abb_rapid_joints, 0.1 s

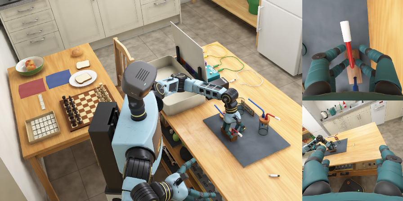R joints -15 57 83 134 -57 90 -74, 307 -321 452, 70 59 -40, 50 -80 -32, 112, tips 19 -66 131, 19 66 131, -19 66 131, -19 -66 131. L joints 33 60 -38 107 -106 83 -124, 463 269 69, 10 -23 -97, -92 -39 0, 28, tips 19 22 131, 19 -22 131, -19 -12 129, -19 12 129. Torso joints 751. Base. Camera 353 -1015 1394, -18 75 -64, 98 12 -13
T_ROB_R: MoveAbsJ [-15.5,57.0,82.6,133.8,-56.9,90.3,-74.2], vmax, fine, tool0;
T_ROB_R: g_MoveTo 111.7;
T_ROB_R: Set_thumb [18.6,-65.8,131.2];
T_ROB_R: Set_index [18.6,65.7,131.2];
T_ROB_R: Set_middle [-18.6,65.7,131.2];
T_ROB_R: Set_ring [-18.6,-65.7,131.2];
T_ROB_L: MoveAbsJ [32.9,60.2,-38.1,106.8,-105.9,83.4,-124.1], vmax, fine, tool0;
T_ROB_L: g_MoveTo 28.0;
T_ROB_L: Set_thumb [18.6,21.8,131.3];
T_ROB_L: Set_index [18.6,-22.4,131.4];
T_ROB_L: Set_middle [-18.6,-12.3,129.4];
T_ROB_L: Set_ring [-18.6,12.2,129.4];
Set_torso [750.7];
Set_base [0.0,0.0,0.0];

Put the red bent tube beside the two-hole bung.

T_ROB_L: MoveAbsJ [33.1,60.3,-38.0,106.9,-105.8,83.6,-124.0], vmax, fine, tool0;
T_ROB_L: Set_thumb [18.6,22.0,131.3];
T_ROB_L: Set_index [18.6,-22.3,131.5];
T_ROB_L: Set_middle [-18.6,9.4,118.6];
T_ROB_L: Set_ring [-18.6,-9.5,118.6];
